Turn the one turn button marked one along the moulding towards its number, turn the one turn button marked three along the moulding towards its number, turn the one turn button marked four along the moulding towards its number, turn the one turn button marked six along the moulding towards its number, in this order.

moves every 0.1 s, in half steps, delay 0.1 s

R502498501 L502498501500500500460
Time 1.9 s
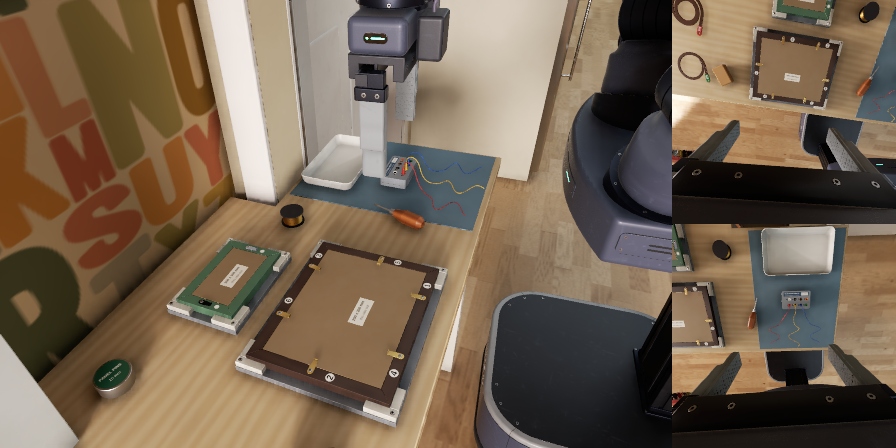C538 R531559448500600500533500594110e604485475 L510556354500600500533500595110e587484353

L504510505500490500460
L509530511500476500460
L514556519500468500460
L515576525499464502460
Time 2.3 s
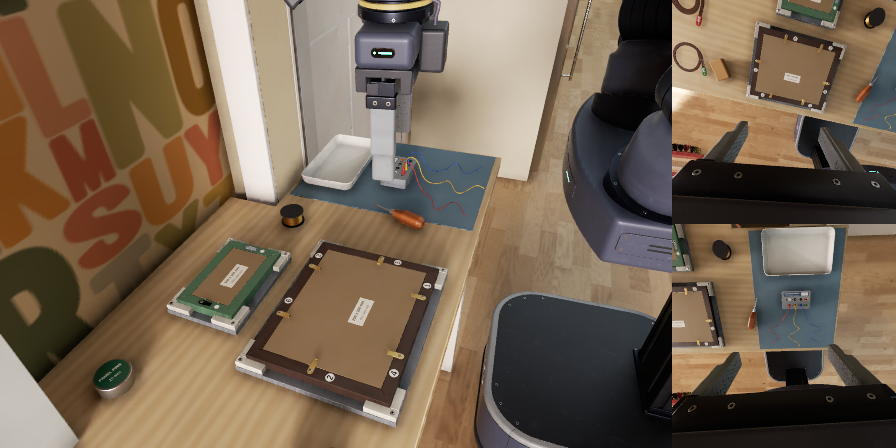C538 R531559448500600500533500595110e603485475 L511561355500600500522500598082e587484353

L515590527500464500460
L517596529500462500460
L516598526500464500460
L515602525499464502468
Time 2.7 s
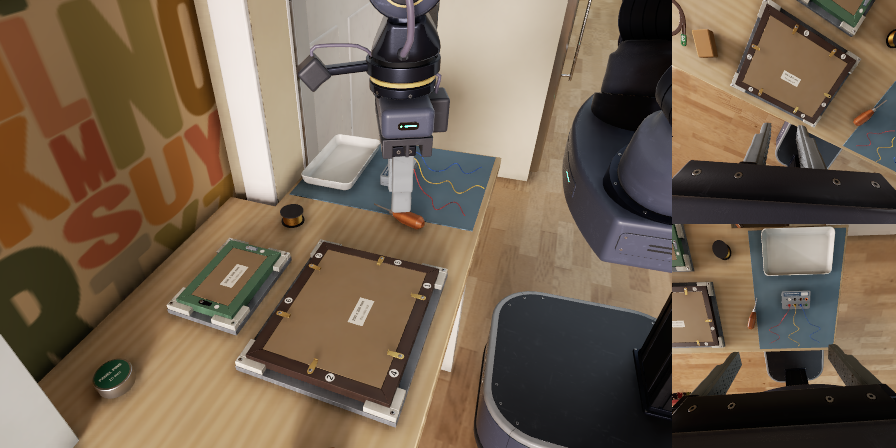C538 R531559448500600500533500594110e603485475 L513580361501600500495500600024e583485354

L512600521499464502500
L512600518502462501500
L510598514502462501500
L508596513500464500500
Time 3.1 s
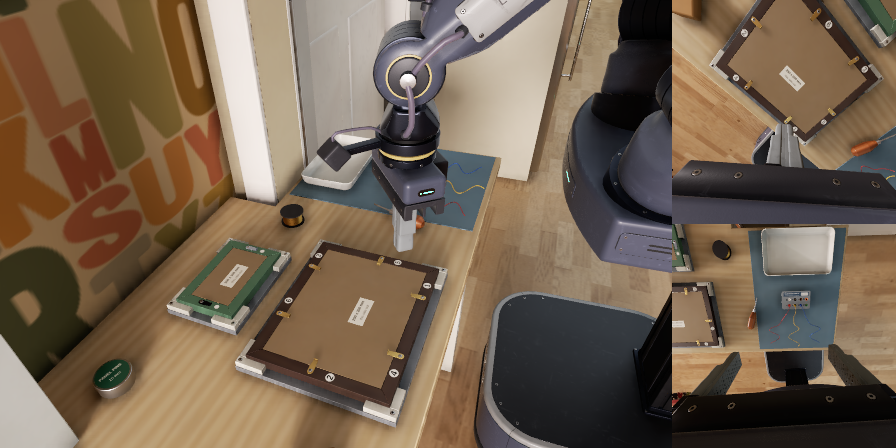C538 R531559448500600500533500594110e603485475 L516602365500600500469500595000e574488356

L508580510499464502500
L505560506499464502500
L503534502502474501500
L503512502500488500500
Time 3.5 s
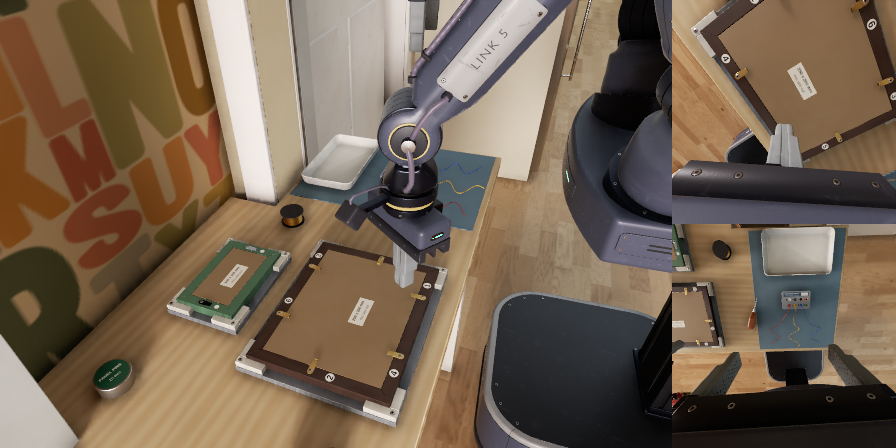C538 R531559448500600500533500594110e603485475 L516617366500600500446500584000e562494359

hold
hold
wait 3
L503496502
hold
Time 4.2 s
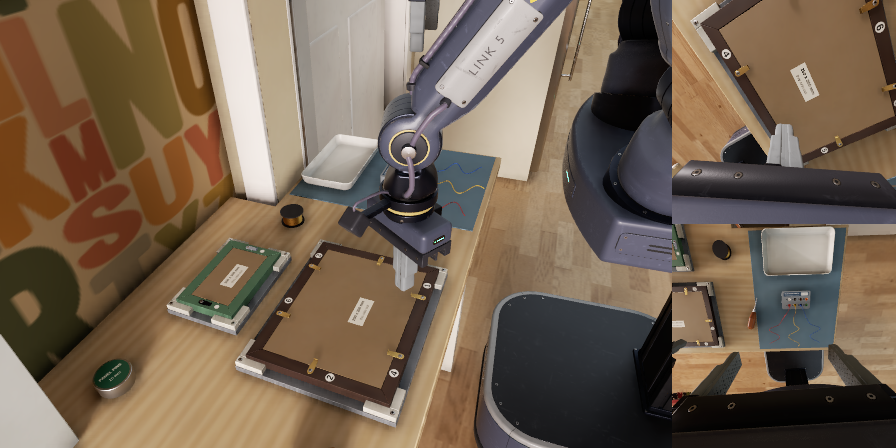C538 R531559448500600500533500594110e603485475 L517618366500600500444500583000e560495359

hold
hold
L502524501
L502548501
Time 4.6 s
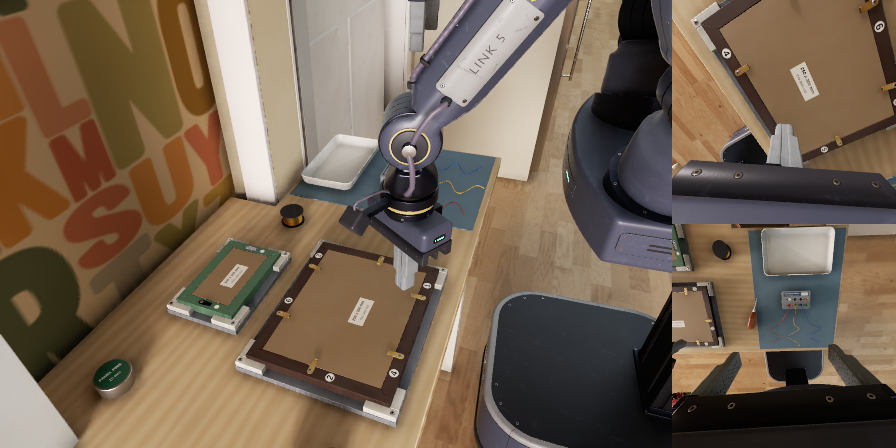C538 R531559448500600500533500594110e603485475 L517618366500600500444500583000e561495359

L504548501
L505528503502502501500
L506510509502516501500
L506502516500530500500
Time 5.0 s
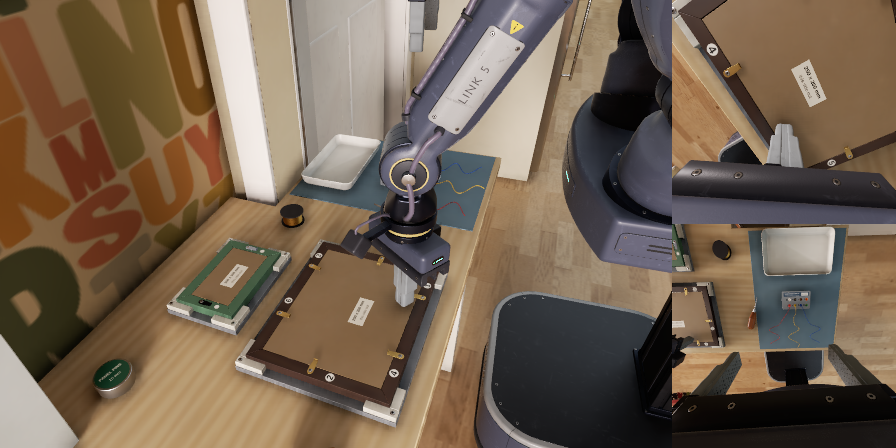C538 R531559448500600500533500594110e603485475 L517627367500600500445500583000e555499360

L505498518499538502500
L506498519499540502500
L508498517500542500500
L510498517500542500500
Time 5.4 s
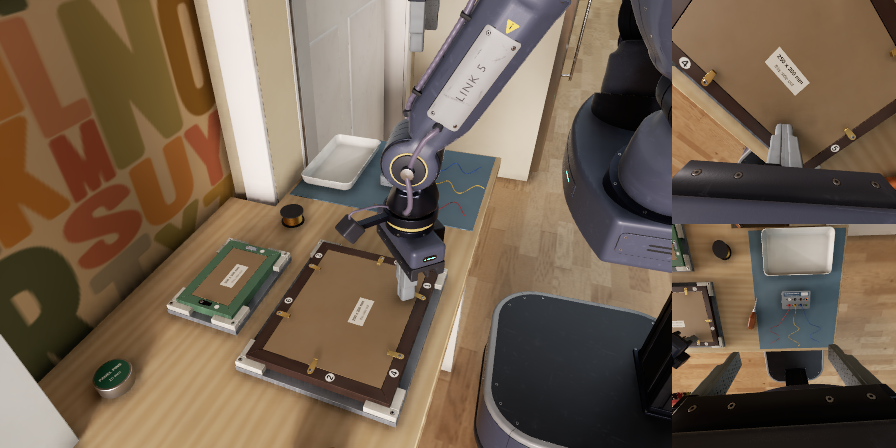C538 R531559448500600500533500594110e603485475 L518627370500600500469500595000e555499360

L511498515500542500500
L514498512500540500500
L515498510500542500500
L516498509500540500500
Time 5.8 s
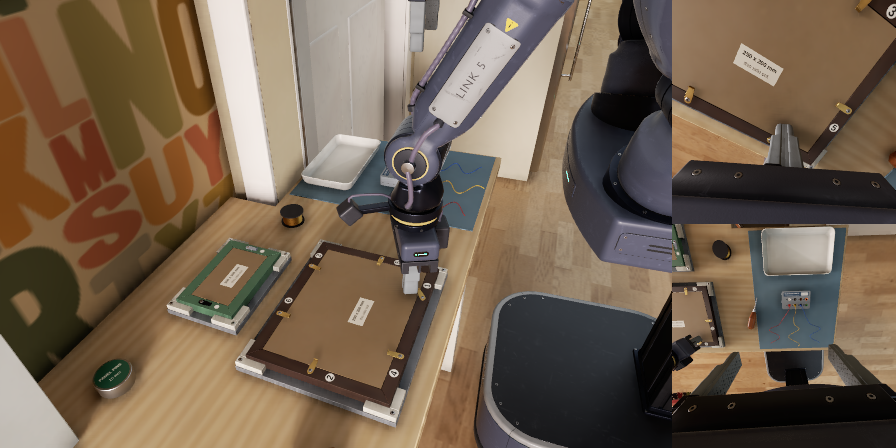C538 R531559448500600500533500594110e603485475 L520627373500600500499500600000e555499359

L514498507500540500500
L513498506500538500500
L508498503500524500500
hold
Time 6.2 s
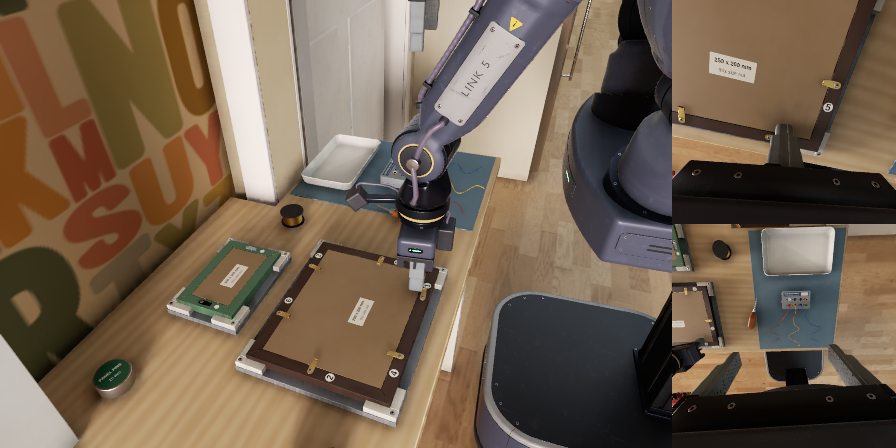C538 R531559448500600500533500594110e603485475 L522627374500600500528500596000e556499357

hold
L496488502500494500500
L491480503500490500500
L477476506500486500500
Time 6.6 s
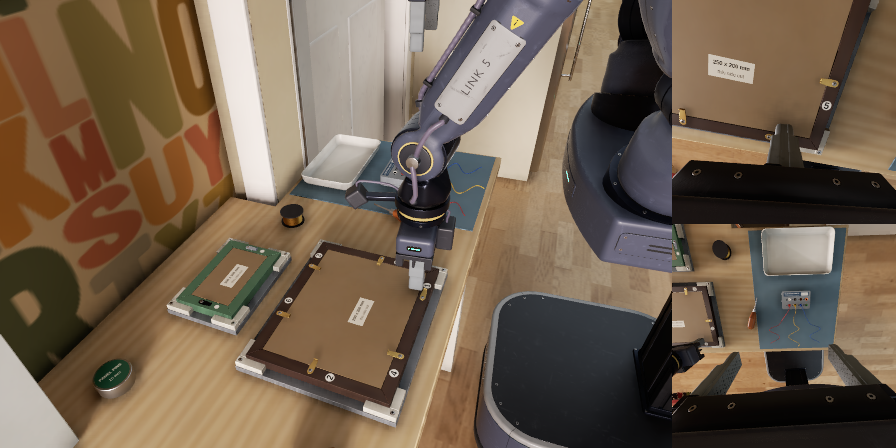C538 R531559448500600500533500594110e603485475 L522626374500600500526500597000e556499357

L463482508500486500500
L440486513500488500500e480516501
L424488516500488500500e471526504
L414492516500486500500e463532511
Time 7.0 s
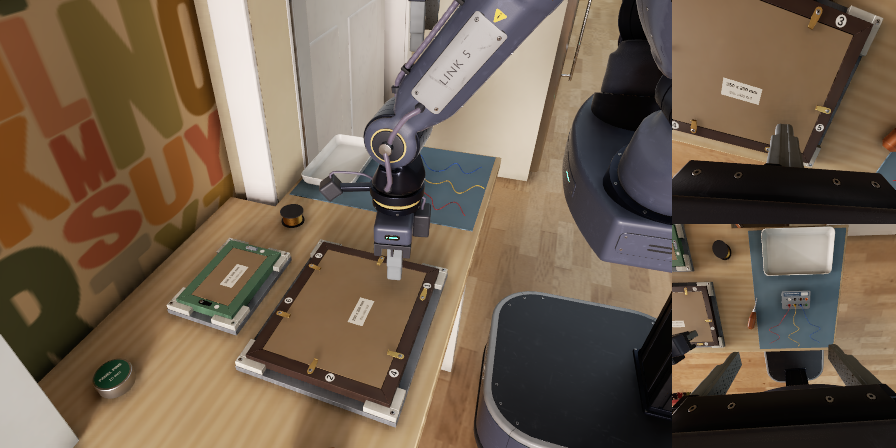C538 R531559448500600500533500594110e603485475 L512622376500600500517500599000e555500358

L413496518499488502500e457536517
L415502517499488502500
L422508515500488500500
L439512511500486500500
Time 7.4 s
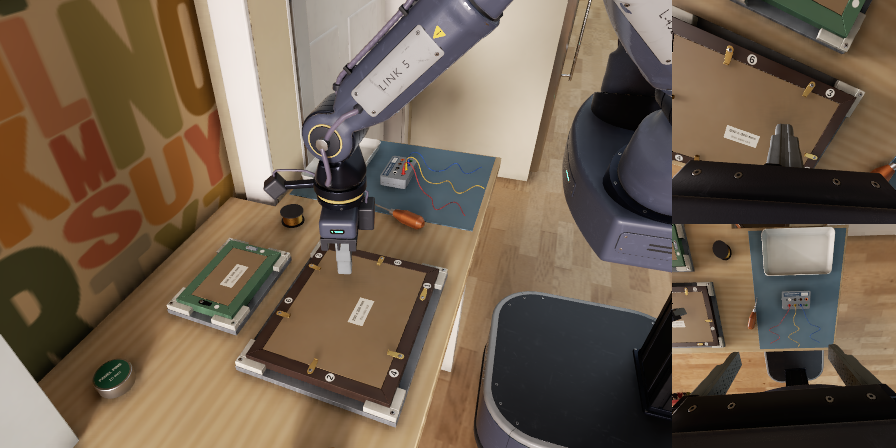C538 R531559448500600500533500594110e603485475 L494622379500600500508500600000e547507360

L454514510501486503500
L474516509501488503500
L487516508499486502500
L500510510500476500500
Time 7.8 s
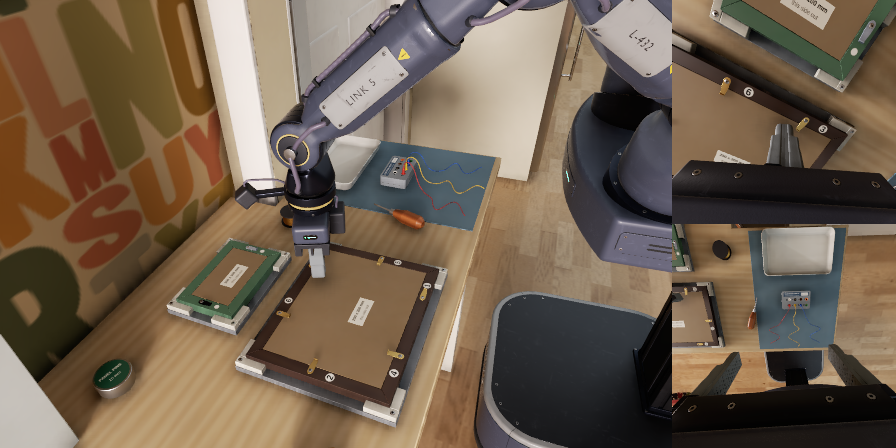C538 R531559448500600500533500594110e604485475 L485626381500600500498500600000e541514363

L509502511500466500500
L514498512500460500500
L514498512499458502500
L511498515500458500500
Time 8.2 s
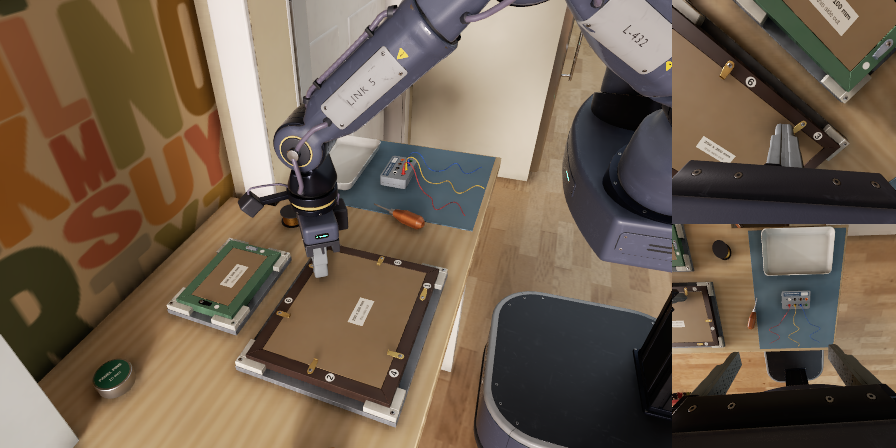C538 R531559448500600500533500594110e604485475 L487627383500600500474500597000e540514367

L510498514500460500500
L507498515500460500500
L505498518500460500500
L503498517500460500500
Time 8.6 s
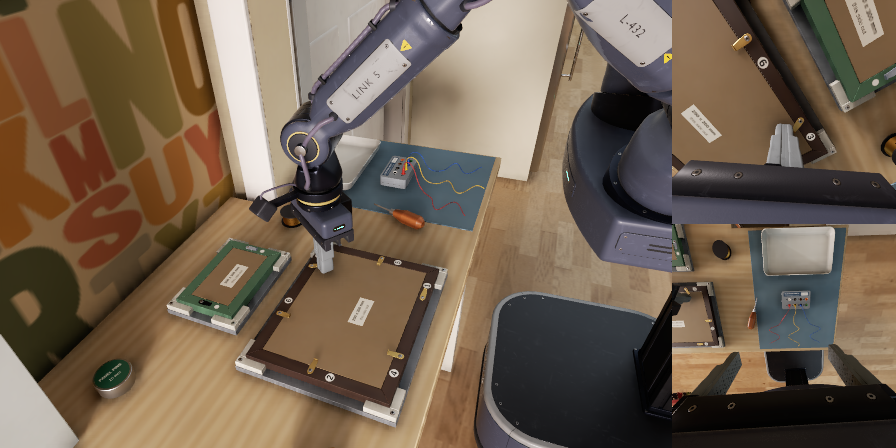C538 R531559448500600500533500594110e603485475 L488627386500600500446500584000e541512371

L500498517499460502500
L499498516499460502500
L497498515500458500500
L497498512502460501500
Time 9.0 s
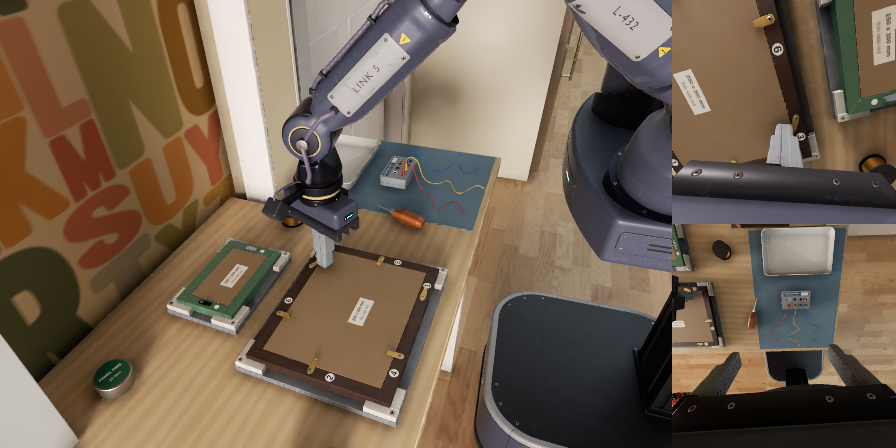C538 R531559448500600500533500594110e603485475 L488627389500600500425500566000e541511376

L499498509502462501500
L500498507500476500500
hold
hold
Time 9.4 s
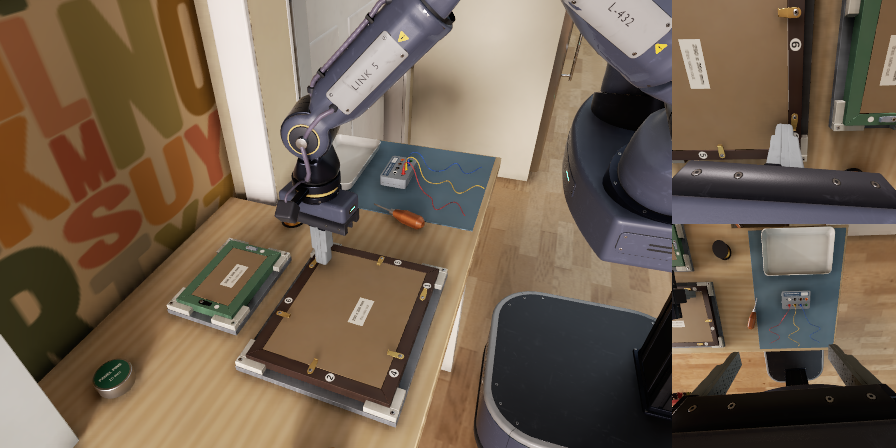C538 R531559448500600500533500594110e603485475 L487627391500600500412500547000e540512379

hold
L505488496500512500500
L510478490500524500500
L516476477500530500500
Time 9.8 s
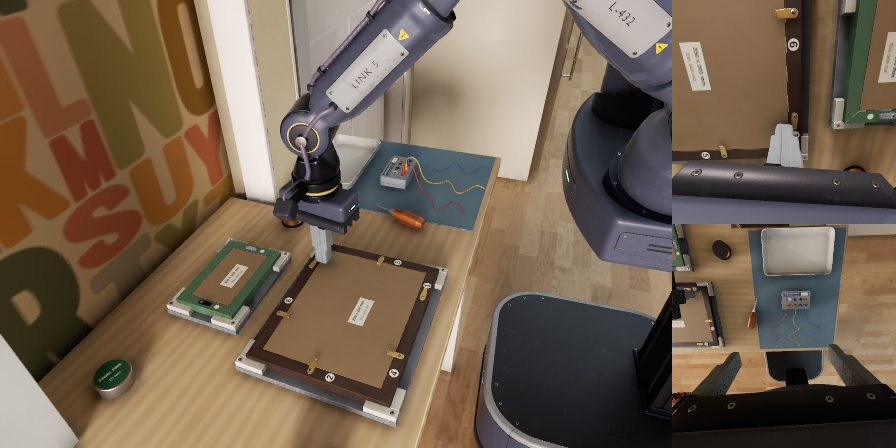C538 R531559448500600500533500594110e603485475 L487626390500600500415500552000e541511379

L522482464500532500500
L529486450500532500500
L538488434500532500500
L544490426500530500500
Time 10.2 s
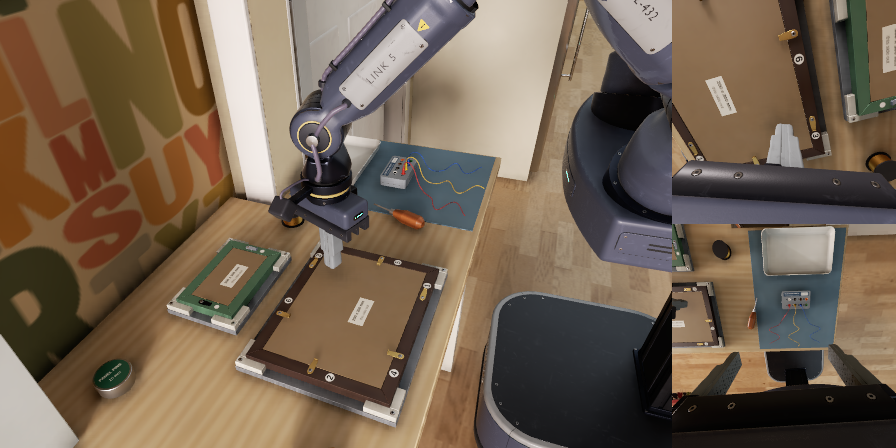C538 R531559448500600500533500594110e604485475 L492622382500600500429500570000e544507372

L545494424500530500500
L544498421500530500500
L544502421500530500500
L544504426500530500500e527496446
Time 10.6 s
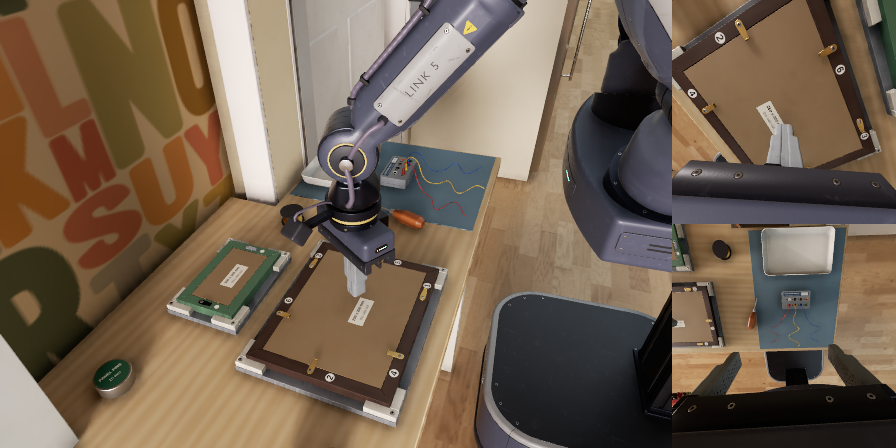C538 R531559448500600500533500594110e603485475 L501622365500600500446500584000e550503361

L542508432500530500500
L534510443500530500500
L524510461500530500500
L514514476500532500500
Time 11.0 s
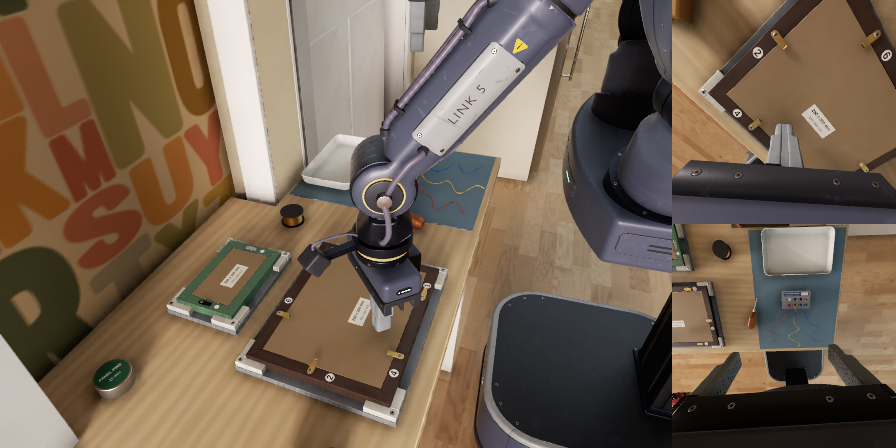C538 R531559448500600500533500595110e603485475 L508624352500600501466499594000e556502351

L509516484500526500500
L501512488500502500500
L496502488497474501500
L493498485497460501500
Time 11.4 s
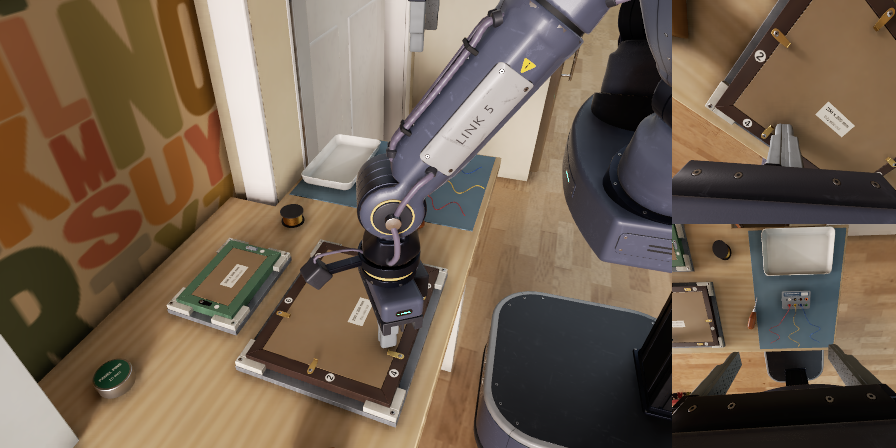C538 R531559448500600500533500594110e603485475 L509627348500600501475500597000e555504348

L493498488500458500500
L496498485500458500500
L499498484500458500500
L501498484500458500500
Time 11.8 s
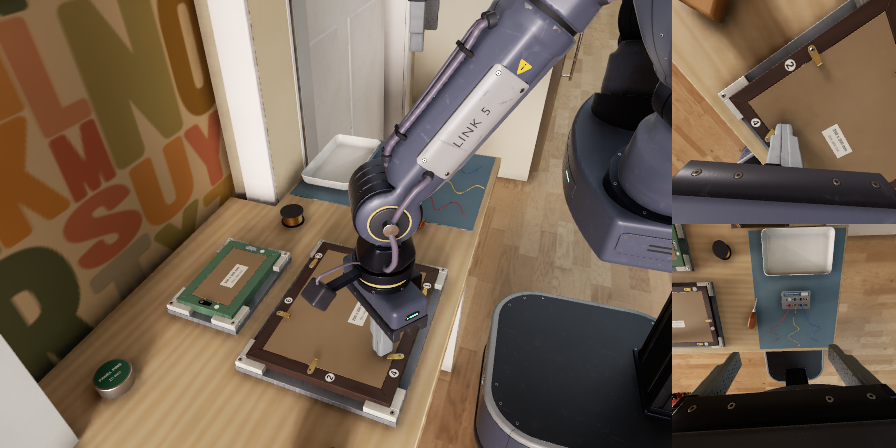C538 R531559448500600500533500594110e603485475 L508627345500600500444500583000e554505349

L503498485500460500500
L506498485500460500500
L507498486500460500500
L506498487499458502500
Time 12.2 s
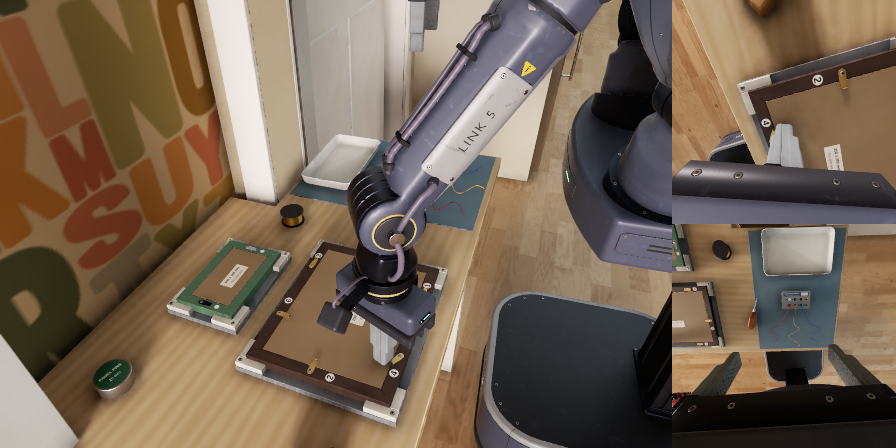C538 R531559448500600500533500594110e603485475 L508627342500600500425500566000e554505350

L506498492499460502500
L505498496500476500500
L503498499500492500500
hold
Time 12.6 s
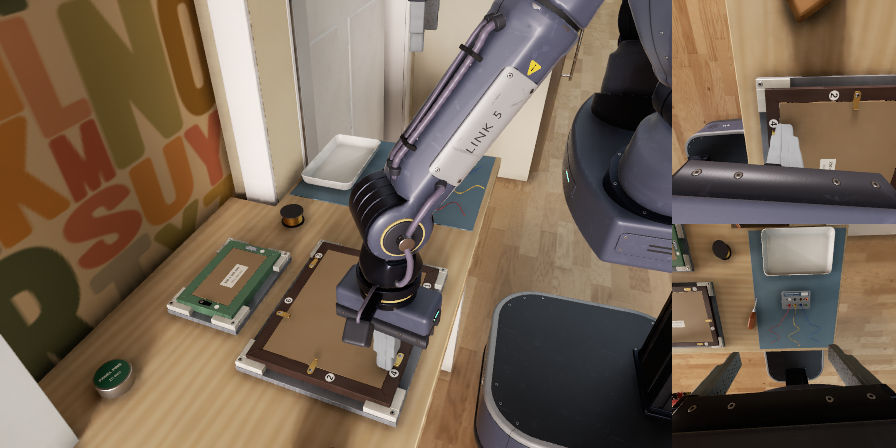C538 R531559448500600500533500594110e603485475 L509627340500600500412500548000e554504351

L502498501
L502496501500504500500
L498488503500514500500
L490480508500526500500
L479478512500534500500
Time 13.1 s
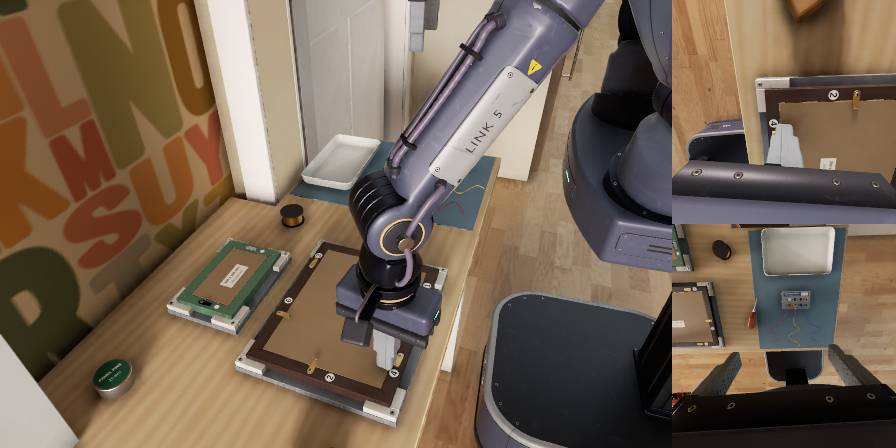C538 R531559448500600500533500594110e603485475 L508626340500600500414500551000e554504351

L467480516500536500500
L449484528500536500500
L435488535500536500500
L425492538500536500500
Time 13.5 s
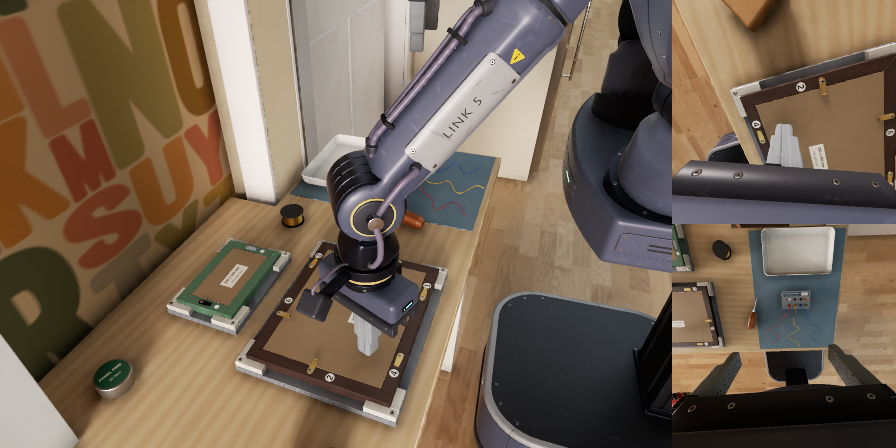C538 R531559448500600500533500594110e603485475 L500622345500600500431500573000e551506352

L422498539499536502500
L424504540499536502500e459546511
L431508537500536500500
L448512527500534500500
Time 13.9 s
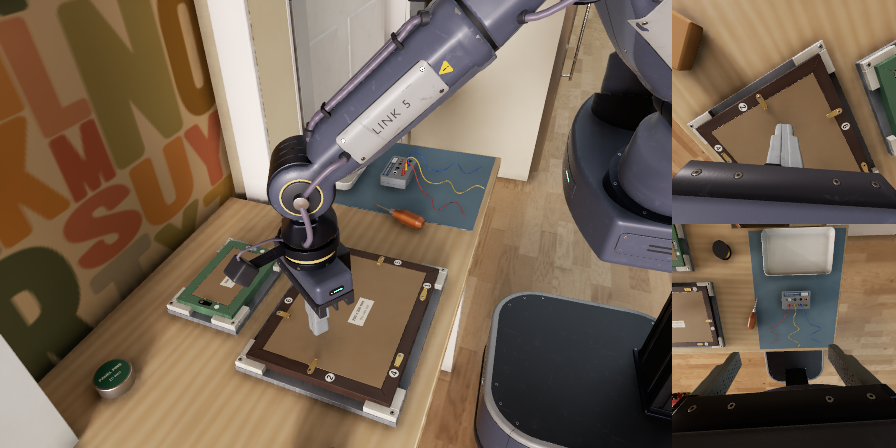C538 R531559448500600500533500594110e604485475 L485622352500600500450500587000e545512354

L461514522499534502500
L477514513501534503500
L488514511502530501500
L500510510500504500500
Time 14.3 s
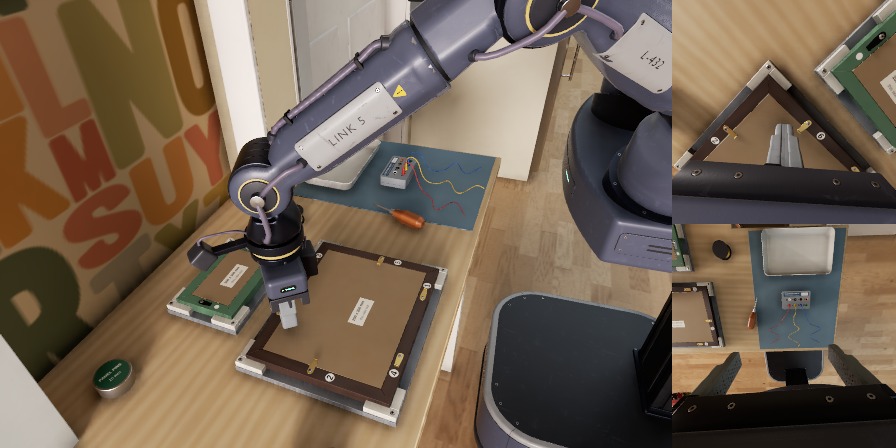C538 R531559448500600500533500594110e604485475 L476625357500600500473500596000e540520355

L507504515499478502500
L511498515499462502500
L511496515500458500500
L510496517500458500500
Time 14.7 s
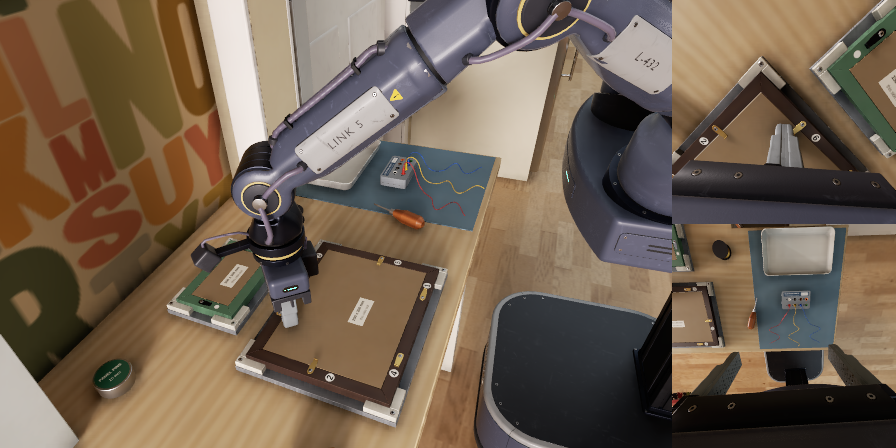C538 R531559448500600500533500594110e604485475 L477627359500600500464500593000e539520357

L506498519500458500500
L504498519500458500500
L502498518500460500500
L500498517500460500500
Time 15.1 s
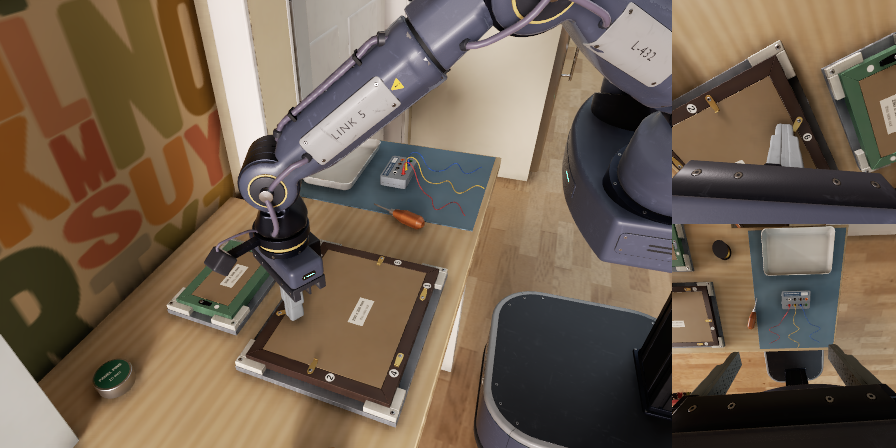C538 R531559448500600500533500594110e604485475 L478627363500600500435500576000e538518362

L499498516500460500500
L497498515500458500500
L498498511500462500500
L498498506500476500500
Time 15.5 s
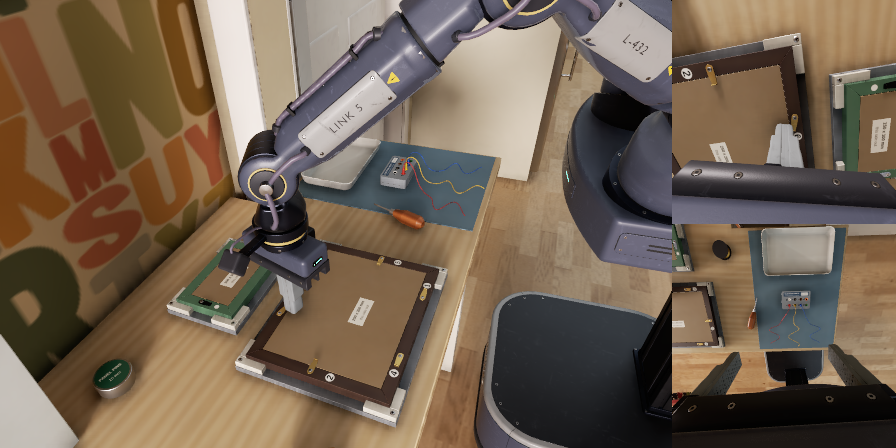C538 R531559448500600500533500594110e604485475 L477627365501600500418500557000e538518365

L501498503
hold
L502498501501500503500
hold
